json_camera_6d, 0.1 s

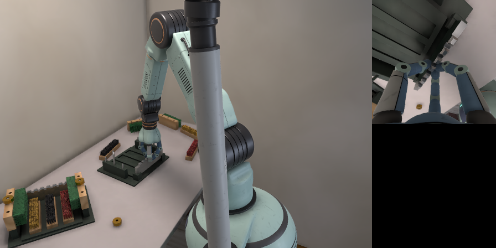R -153 146 1181, -4 90 44, 87 24 -43, 5, tips 0 -14 145, 4 7 142, -5 7 142. Base. Camera 714, 2 -90 -44
{"arm": {"position": [-0.153, 0.146, 1.181], "rotation": [0.488, -0.368, 0.791, 0.872, 0.243, -0.425], "gripper": 0.005, "thumb": [0.000, -0.014, 0.145], "index": [0.004, 0.007, 0.142], "middle": [-0.005, 0.007, 0.142]}, "base": [0.000, 0.000, 0.000]}

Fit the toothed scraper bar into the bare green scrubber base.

{"arm": {"position": [-0.153, 0.155, 1.186], "rotation": [0.489, -0.367, 0.791, 0.872, 0.243, -0.425], "gripper": 0.029, "thumb": [0.000, 0.016, 0.125], "index": [-0.023, -0.013, 0.114], "middle": [0.022, -0.013, 0.114]}, "base": [0.000, 0.000, 0.000]}
